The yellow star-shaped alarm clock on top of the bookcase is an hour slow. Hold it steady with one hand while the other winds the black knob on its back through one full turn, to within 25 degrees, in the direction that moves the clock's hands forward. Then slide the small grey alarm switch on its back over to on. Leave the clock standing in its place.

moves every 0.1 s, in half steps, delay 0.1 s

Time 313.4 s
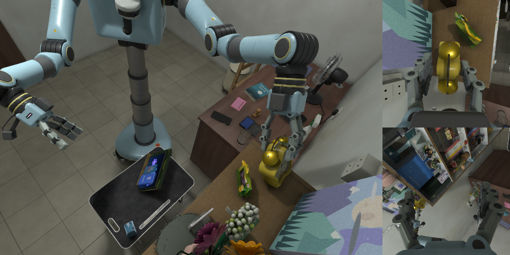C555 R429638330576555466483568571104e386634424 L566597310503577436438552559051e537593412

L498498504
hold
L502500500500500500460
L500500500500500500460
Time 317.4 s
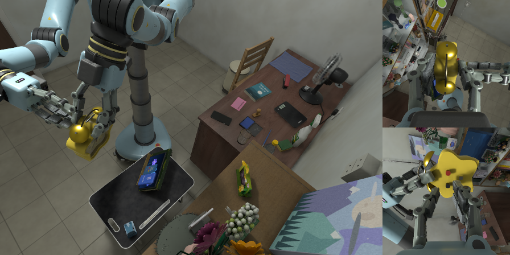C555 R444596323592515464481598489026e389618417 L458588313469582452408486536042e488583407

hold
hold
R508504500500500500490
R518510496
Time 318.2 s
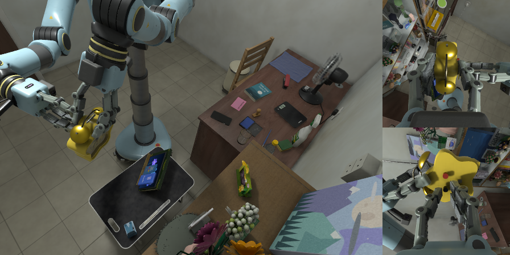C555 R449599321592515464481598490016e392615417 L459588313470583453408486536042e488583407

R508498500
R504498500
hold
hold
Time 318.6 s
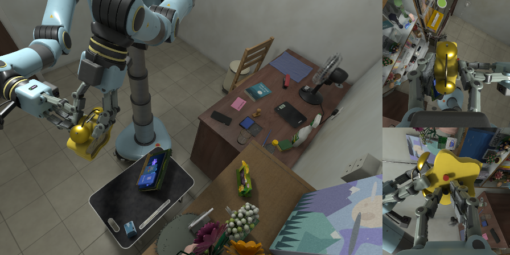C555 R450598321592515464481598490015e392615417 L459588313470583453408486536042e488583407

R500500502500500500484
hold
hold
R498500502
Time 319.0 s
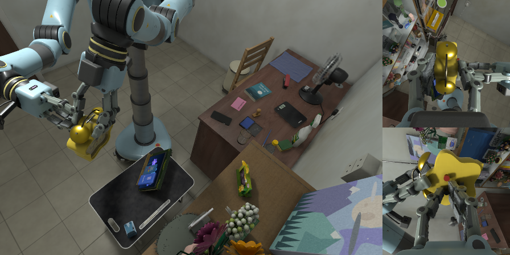C555 R450598321592514464481598490009e393614417 L459589313470583453408487536042e488583407

hold
hold
R498498502542508484500
R498496502584514466500
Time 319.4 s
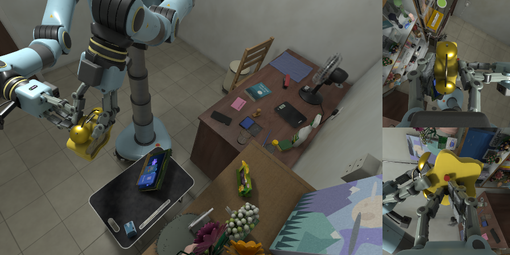C555 R450598321592514464482598493008e392614417 L459589313470583453408486536042e488583407

R498498502600516460500
R498498502602516460500
R498498502604518462500
R498498502602518462500
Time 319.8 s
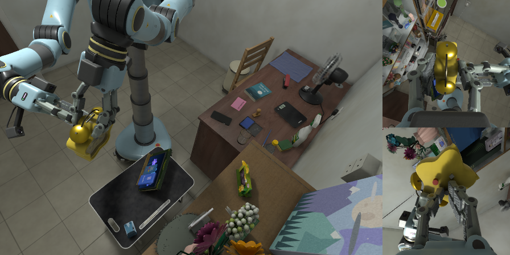C555 R450598321592514464517570570008e392614417 L458588313469583453408486536042e488583407

R500500502602516460500
R500500502602516458500
R498500502602516460500
R498500502602516460500
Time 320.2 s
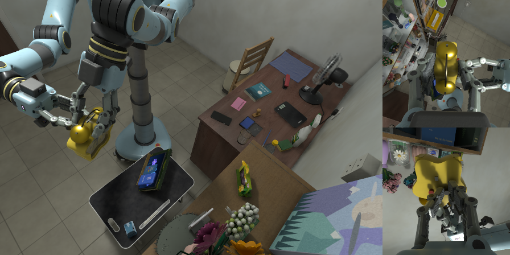C555 R450598321592514464536506593008e392614417 L459588313470583453408486536042e488583407

R498498502602518460500
R498498502604518460500
R500498504602516460500
R500500504598516462500
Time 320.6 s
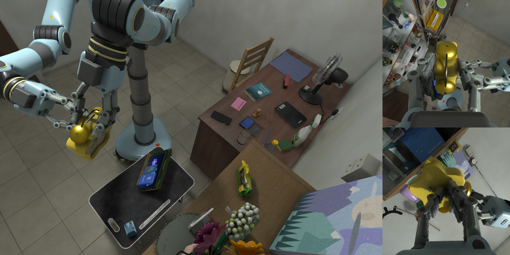C555 R450598321592514464535431563008e392615417 L459588313469582453408486536042e488583407

R498500502584514468500
R498498502564510474500
R498498502536506486500
L500496504500500500500
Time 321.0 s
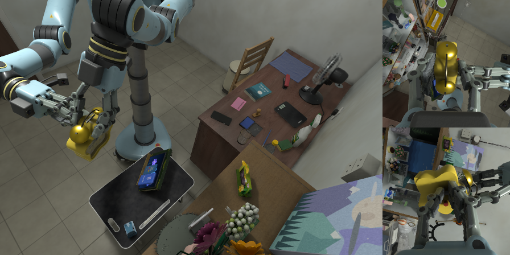C555 R450599321592514464520403513008e392615417 L459588313469583453408486536042e488583407

hold
R500498502500500500500
hold
hold
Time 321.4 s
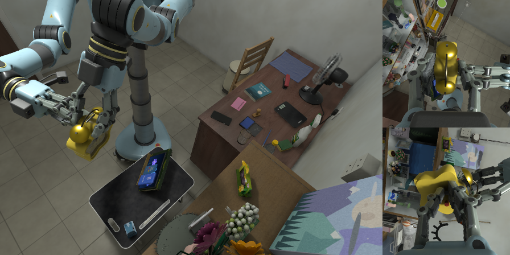C555 R450599321592514464519402510008e392614417 L459588313469582452408486535042e488583407

R500498504500500500510
R500498504500500500507
hold
L500500502
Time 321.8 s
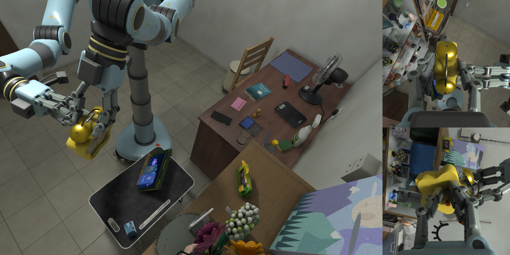C555 R450599321592515464519402510014e392615417 L459588314469583453408486536042e488583407

R500496502494500502500
R496494504468494512500
R490494506436490524500
R488494506414486532500
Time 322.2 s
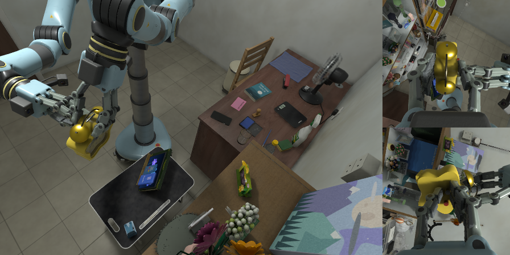C555 R449598321592514464528410534015e392615417 L459588313469583453408486536042e488583407

R490500504404484538500
R496496502398482540500
R500498502396482540500
R500498502396482540500
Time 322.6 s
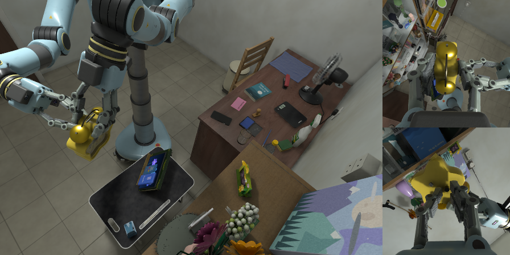C555 R448598322592514464539467586015e391616417 L459588313469583453408486536042e488583407

R500498502396484540500
R500496502396484540500
R500498502398484540500
R500498502398482540500
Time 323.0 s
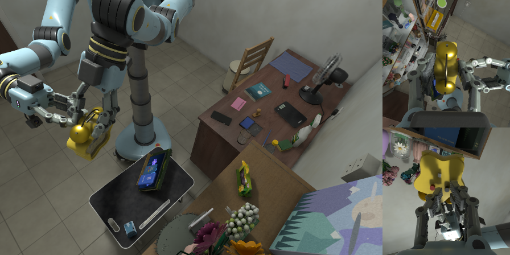C555 R448598322592514464529539588015e391616417 L459588313469583453408486536042e488583407

R502498504396482540500
R502498504396484540500
R500498502398484540500
R500498502408484536500
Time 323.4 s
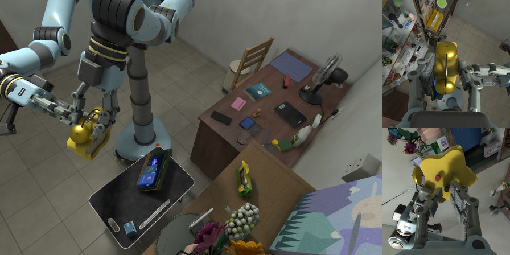C555 R448598322592514464500593536015e391616417 L459588313469583453408486536042e488583407

R500498502422486530500
R506502502454492518500
R512502500484498506500
R512502498
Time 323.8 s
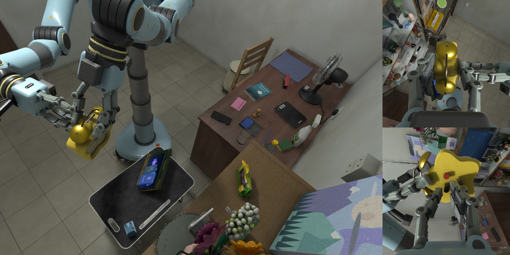C555 R449598322592514464481598490015e392616417 L459588313469583453408486536042e488583407

R508500500500500500485
hold
hold
hold
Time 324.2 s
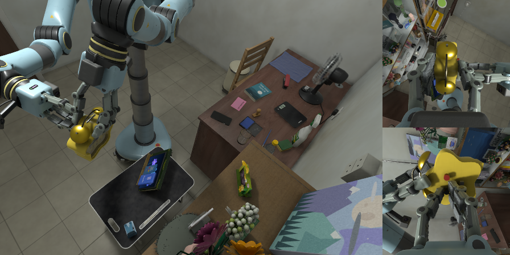C555 R450598321592514464481598489009e393615417 L459588313469583453408486536042e488583407

hold
hold
R500498500542508484500
R498498500586514466500
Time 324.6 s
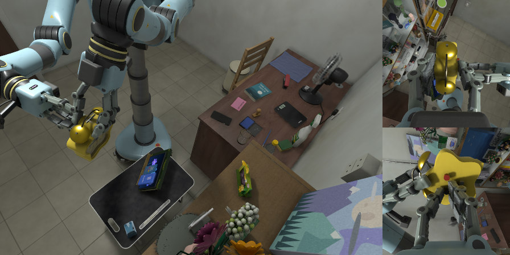C555 R450598321592514464482598493008e393615417 L459588313469583453408486536042e488583407

R498498500602516460500
R498498500602516460500
R500498502602518462500
R500500502602518462500
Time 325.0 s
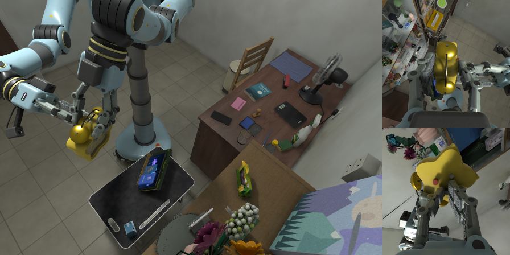C555 R450598321592514464513577563008e392614417 L459588313469583453408486535042e488583407

R500500502602516460500
R500500502602516460500
R498500502602516460500
R498500502602518460500
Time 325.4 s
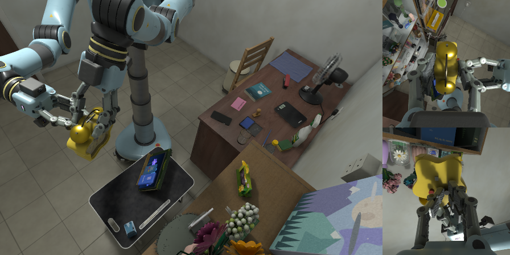C555 R450598321592514464536506593008e392614417 L459588313470583453408486536042e488583407

R500498502602518460500
R500498504602516460500
R500498504602516460500
R500500502600516462500
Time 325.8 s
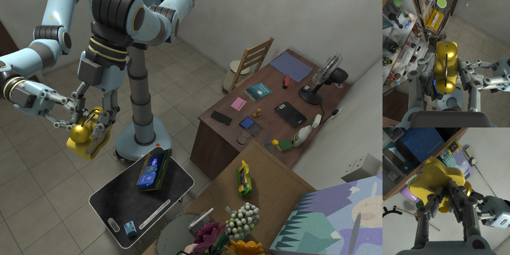C555 R450598321592514464535431563008e392615417 L459588313469583453408486536042e488583407

R500500502584514468500
R500498502564510474500
R500498502536506486500
hold
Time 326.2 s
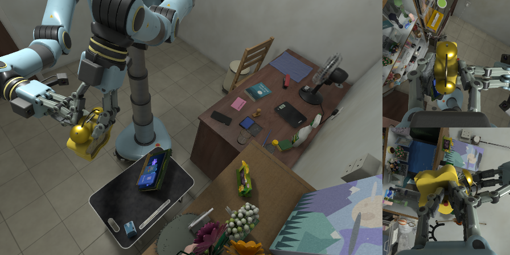C555 R450599321592514464519403511008e392614417 L459588313470583452408486535042e488583407

hold
hold
R500498504
R500498504500500500510
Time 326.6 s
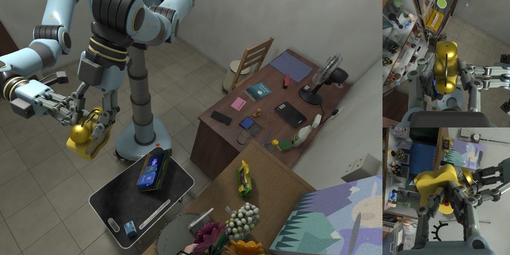C555 R450599321592514464519402510008e392614417 L459588313469582452408486536042e488583407

R500498504500500500507
hold
hold
hold
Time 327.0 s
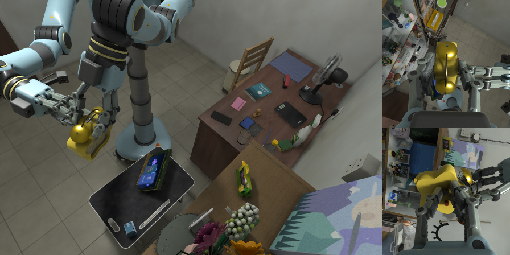C555 R450599321592515464519402510015e392615417 L459588313469583453408486536042e488583407

R490498506
R482496508502500498500
R482496508508502496500
R488498506518506490500
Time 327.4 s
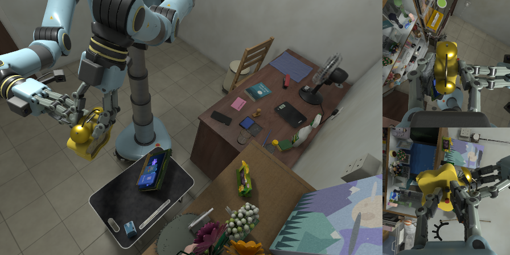C555 R448598322592514464519402509015e391616417 L459588313469583453408486536042e488583407

R496508506540512478500
R500514504562516464521
R502516504574520458500
R502516504578522458540
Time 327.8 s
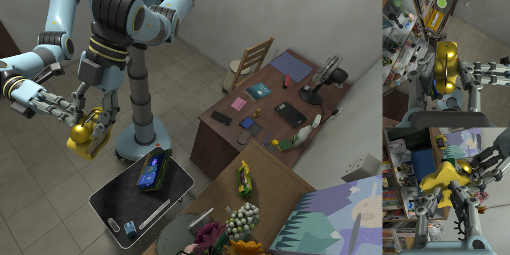C555 R447600323591510459499404473020e391622419 L459588313469583453408486536042e488583407

R500516504580522456536
R500516502580522456500
R500516502578520458500
R502516504572520460500
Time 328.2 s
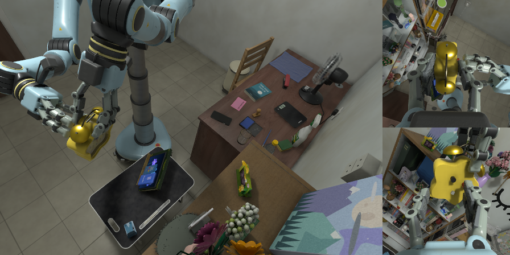C555 R447605323586509450461447424061e395632424 L459588313469583453408486536042e488583407

R506514502558516468500
R510508498540510478500
R508504498520506490500
hold
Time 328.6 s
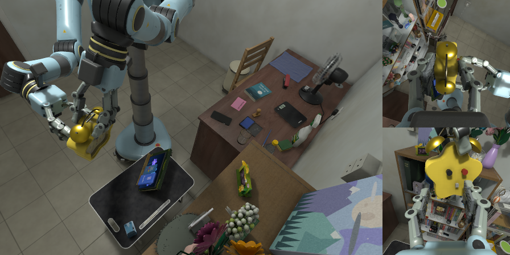C555 R448607323583511446448480417061e397634425 L459588313469583453408486536042e488583407

R502500504500500500500
R500498504
hold
hold
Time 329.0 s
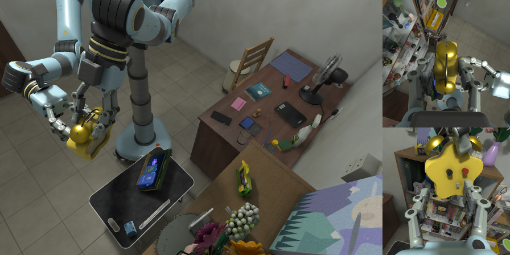C555 R448607323583511445448481417061e397635425 L459588313469583453408486536042e488583407

R506498498498500500500
R512500496
R512500498
R508500500
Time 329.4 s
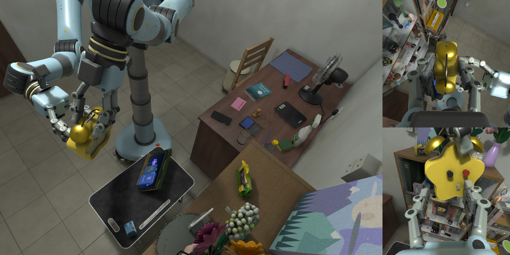C555 R450607322583510445448480417061e398634425 L459588313469583453408486536042e488583407

R504500500
hold
R500498502
R500498502500500498495
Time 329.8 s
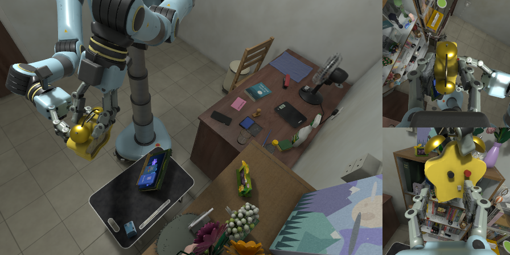C555 R451608321583510445448480417061e399634425 L459588313469583453408486536042e488583407

hold
hold
hold
R500498504500500500489
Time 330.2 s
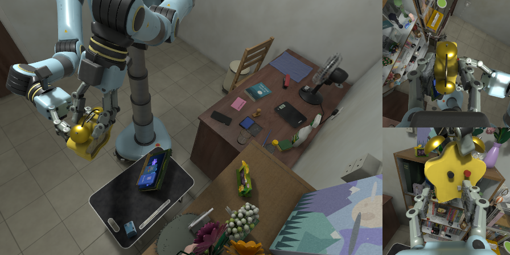C555 R451608321583510445448481417056e399634425 L459588313469583453408486536042e488583407

hold
R502498506498500500484
hold
R500500504
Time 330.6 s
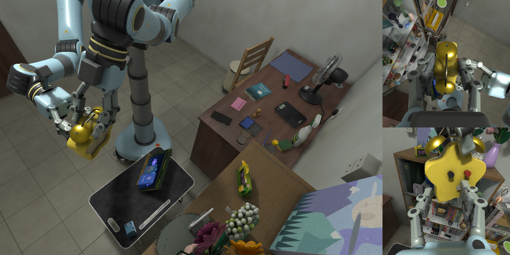C555 R451608322583509445447480417048e399634425 L459588313470583453407486535042e488583407

hold
R500498502502498500490
R500498502502498500490
R500498502500500500490
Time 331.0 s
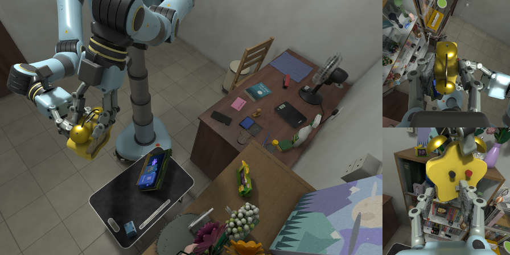C555 R451608322583510445448481417045e399634425 L459588313470583453407486535042e488583407

hold
hold
hold
hold
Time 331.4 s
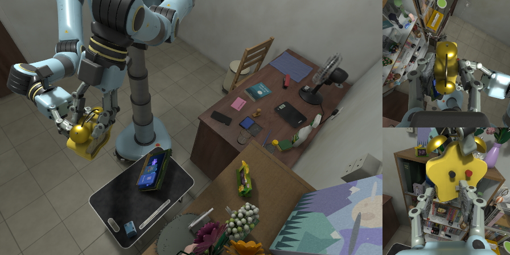C555 R451608322583510445448481417045e399634426 L459588313469583453408486536042e488583407

R500498502500500500518
hold
hold
hold
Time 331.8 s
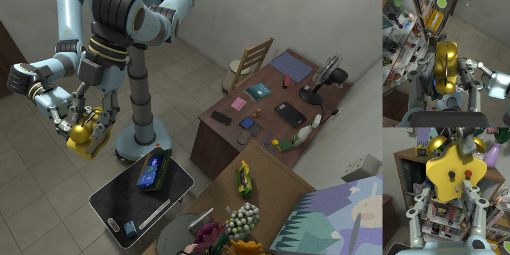C555 R451608322583510445447481417062e399634426 L459588313469583453408486536042e488583407

hold
hold
R492498506
R480496510
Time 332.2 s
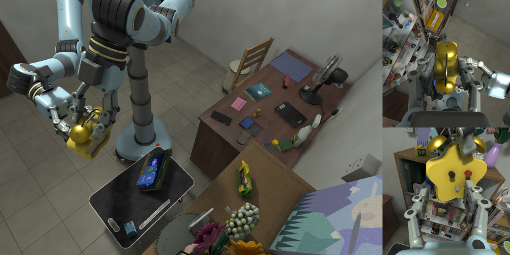C555 R450608322583510445448481417064e399635426 L459588313469583453408486536042e488583407

R460494516
R434490520
R420490524 L510494502498502498500
R420490526 L528488502498504494500
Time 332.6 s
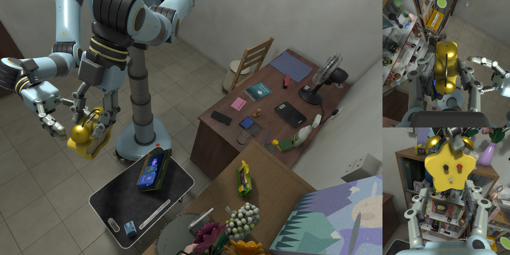C555 R440606326583510445447480417064e394638427 L459588313469583453408486536042e488583407

R430490524 L556482502498506490500
R444490520 L584476504496510488500
R460492516 L600472506494514486500
R472494510 L604470508494514484500
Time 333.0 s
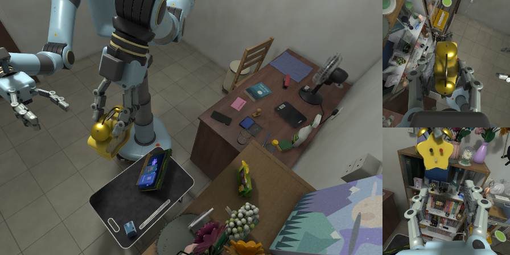C555 R425605331583510445448480417064e382641428 L475584314474584452410496543042e496581407

R484496506 L602470510496514482500
R492498504 L600470512496514482500
L600472514494512484500
L600474514494512484500
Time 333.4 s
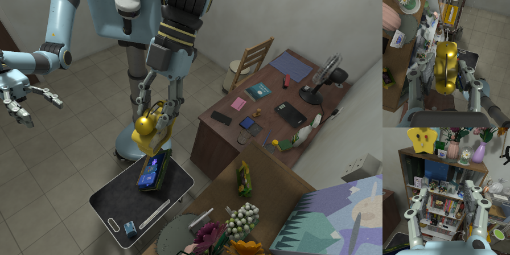C555 R423604331583510445448480417064e380642428 L495578315479585452415508551042e504578407

L602478514494512484500
L602480512492512484500
L602486510490508484500
L604490506490504484500
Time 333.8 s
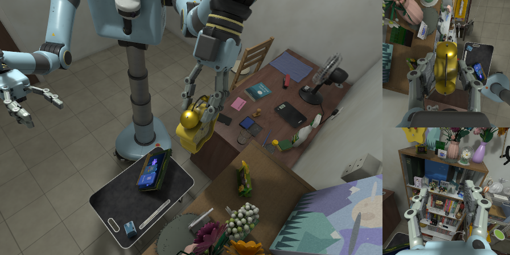C555 R423604331583510445448480417064e380642428 L520574318485584448422522558042e517577408

L604496504490502486500
L606496504490500486500
L606500504490500484500
L604504506490500484500
